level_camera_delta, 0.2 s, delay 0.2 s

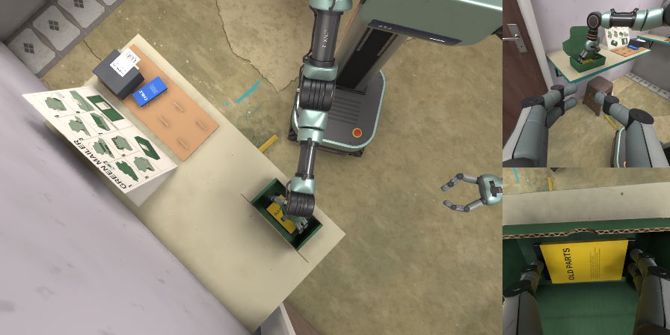R 125 1449 27, -8 99 -9, 70 -1 -71, 126, tips 0 -73 146, 12 72 147, -12 71 147. L 589 1277 78, -93 34 -13, -14 0 99, 25, tips 0 22 145, 12 -21 147, -12 -21 147. Base. Camera 2337, 0 99 13, 100 0 0

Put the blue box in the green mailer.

R500489499500500500500t500501499i500499500m500500500 L500500500500500500501t500500500i500500500m500501500 B500500500
